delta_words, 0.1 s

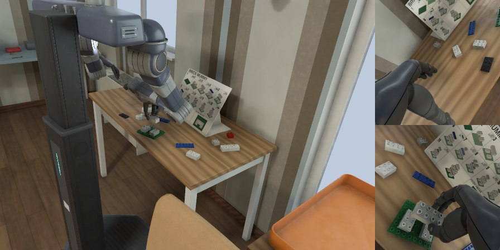R -161 662 1346, 0 100 0, 59 0 81, 26, tips 15 26 124, 24 66 126, 6 67 125, -10 43 56, -22 42 51. L -465 563 1658, 0 100 0, -98 0 -20, 96, tips 15 12 123, 21 -106 124, 4 -106 125, -13 -107 122, -28 -104 102. Base. Camera 765, 3 46 89, 100 -6 0

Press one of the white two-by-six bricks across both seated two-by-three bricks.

R right 1 down 25 near 1 close 15t503524492i498486496m500489496r500500500l501499501 L up 1 near 1
